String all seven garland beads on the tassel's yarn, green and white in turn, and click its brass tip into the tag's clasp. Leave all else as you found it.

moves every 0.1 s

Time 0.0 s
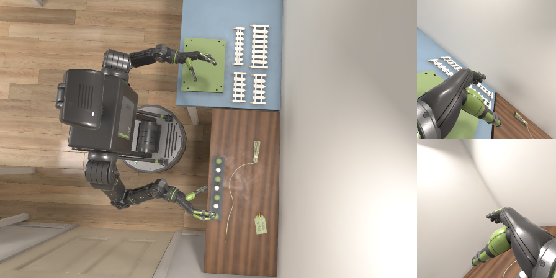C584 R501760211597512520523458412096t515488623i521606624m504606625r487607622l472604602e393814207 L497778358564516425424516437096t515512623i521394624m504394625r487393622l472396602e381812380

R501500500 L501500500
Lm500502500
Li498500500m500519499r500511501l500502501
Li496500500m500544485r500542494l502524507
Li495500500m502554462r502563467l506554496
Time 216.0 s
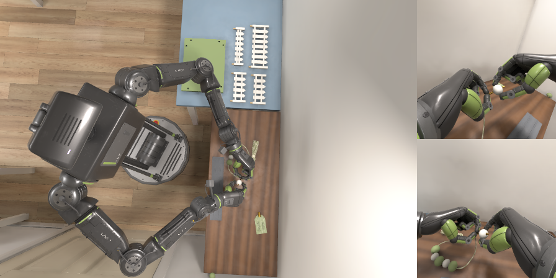C584 R533774227532582548594478475011t515530624i515565625m507545565r490542558l478541553e434728165 L539778231490558419410528532000t518463606i520449608m506455563r490457556l478458551e492756349

Rt500499500i500501500
Rt500496500i500503500
Rt500496500i500503500
Rt500496500
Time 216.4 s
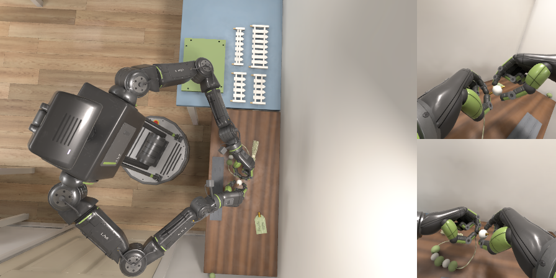C584 R533774227532582548594478475015t515526624i515568625m507545565r490542558l478541553e434728165 L539778231490558419410528532000t518463606i520449608m506455563r490457556l478458551e492756349

Rm500499504r500499504l500499503
Rm500500506l500499504
Rm500500506l500499502
Rm499499505r500500502l500500502
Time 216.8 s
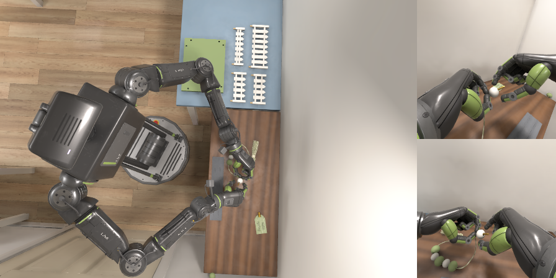C584 R533774227532582548594478475018t515524624i515569625m507544570r490541562l478539556e434728165 L539778231490558419410528532000t518463606i520449608m506455563r490457556l478458551e492756349

R498498499r500500502
R495492495m500500502r500500502
R492485490r500500502l501500502
R491482488m500500501r500500502
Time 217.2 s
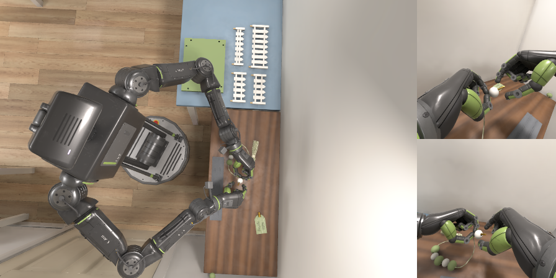C584 R532771225532582548594478475018t515524624i515569625m506544573r490541564l478539558e432726163 L539778231489558419410528532000t518463606i520449608m506455563r490457556l478458551e492756349

R492483490
R495490494r500500501l500500501
hold
hold
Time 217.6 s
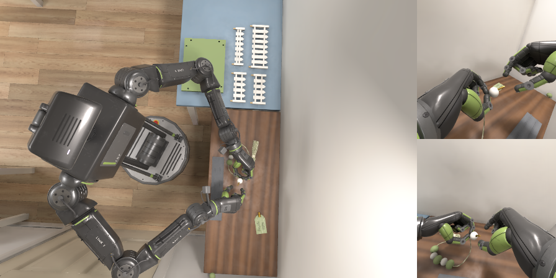C584 R530766222532582548594478475017t515524624i515569625m506543574r490541566l479539559e429722161 L539778231490558419410528532000t518463606i520449608m506455563r490457556l478458551e492756349

hold
L498498500
R498500499501500499500t500506500i500496500 L498499499
R495508491507499497500 L497505496500499500500
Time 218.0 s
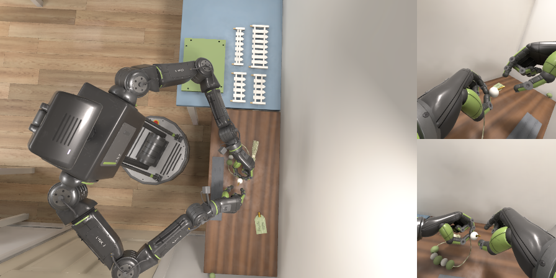C584 R530767222532581549594477475014t515527625i515568625m506543574r490541566l478539559e429723161 L539778231490558419410529532000t518463606i520449608m506455563r490457556l478458551e492756349

R493518482513498494500i500495500 L495511492
R492523477516498493500t500504500i500495500 L493514489501498500500
R492524479516498493500t500503499i500496499 L493515489
R497521492511499495500t500502500i500498500 L494514490501499500500
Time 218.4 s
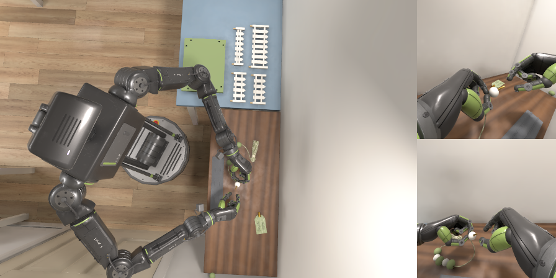C584 R527777214538564566593474472006t515532624i516562625m506543574r490541566l478539559e420734157 L536785226491559420409528530000t518463606i520449608m506455563r490457556l478458551e489763344

R502517505505500498500t500503499i500496499 L495512492
R503508508502500499500t500499500i500501500 L497506496500499500500
Rt500499500i500501500
R499499500i500501501
